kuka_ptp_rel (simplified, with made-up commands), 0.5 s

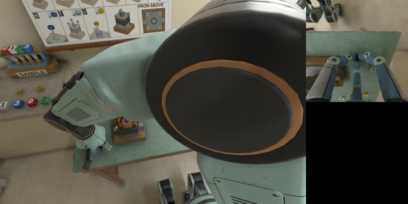R joints -52 19 109 -13 47 1, 267 357 31, 0 -1 -100, 51 86 -1, 9, tips 0 -12 147, 11 6 147, -12 6 147. Torso joints 150. Base. Camera 54 196 571, 57 -12 -81, -20 -98 0

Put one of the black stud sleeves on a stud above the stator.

PTP_REL {A1 -0.27, A2 -1.17, A3 -0.61, A4 0.31, A5 1.79, A6 -0.23}
GRIP(0.0)
